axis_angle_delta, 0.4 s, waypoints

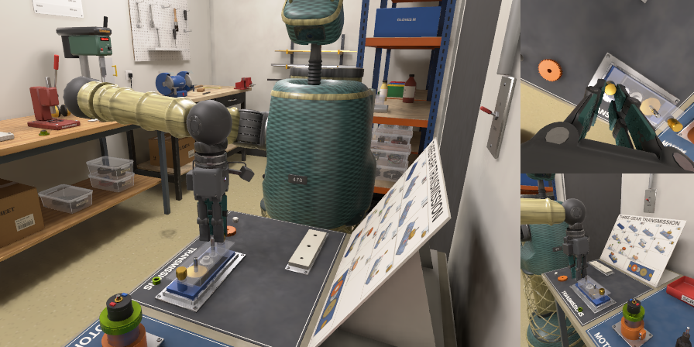R 615 -69 69, 1 0 -100, 97 22 1, 17. Camera 1208 270 429, -88 -35 -32, -37 93 1

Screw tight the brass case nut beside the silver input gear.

position: -1.2 0.2 -0.2; rotation: 0.01 0.00 -1.00 43.6; gripper: 0.7
